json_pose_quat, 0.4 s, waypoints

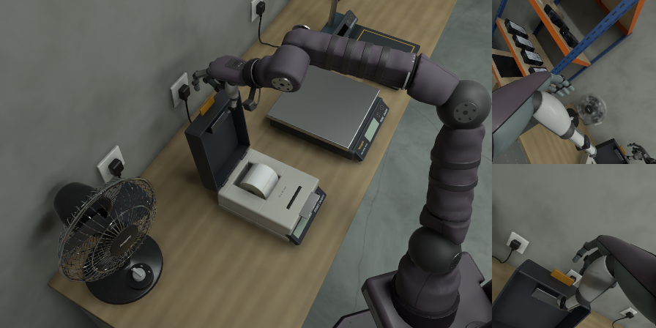R 481 -652 350, 26 -27 -93, 65 -66 38, 51, tips 15 -5 140, 15 88 141, 7 35 79, -9 32 70, -22 31 63. L 467 76 491, 17 -97 -15, -97 -19 14, 114, tips 15 24 137, 21 -109 141, 4 -109 141, -13 -110 136, -28 -111 118. Camera 614 103 1136, -16 -56 -81, -96 27 1
{"right": {"position": [0.481, -0.652, 0.350], "rotation": [0.177, 0.908, 0.372, 0.073], "gripper": 0.051, "thumb": [0.015, -0.005, 0.140], "index": [0.015, 0.088, 0.141], "middle": [0.007, 0.035, 0.079], "ring": [-0.009, 0.032, 0.070], "little": [-0.022, 0.031, 0.063]}, "left": {"position": [0.467, 0.076, 0.491], "rotation": [0.454, 0.613, -0.446, 0.469], "gripper": 0.114, "thumb": [0.015, 0.024, 0.137], "index": [0.021, -0.109, 0.141], "middle": [0.004, -0.109, 0.141], "ring": [-0.013, -0.110, 0.136], "little": [-0.028, -0.111, 0.118]}}

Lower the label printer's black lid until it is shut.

{"right": {"position": [0.483, -0.653, 0.338], "rotation": [0.152, 0.913, 0.374, 0.062], "gripper": 0.046, "thumb": [0.015, 0.000, 0.140], "index": [0.015, 0.083, 0.141], "middle": [0.007, 0.035, 0.078], "ring": [-0.009, 0.032, 0.069], "little": [-0.022, 0.032, 0.062]}, "left": {"position": [0.466, 0.076, 0.491]}}
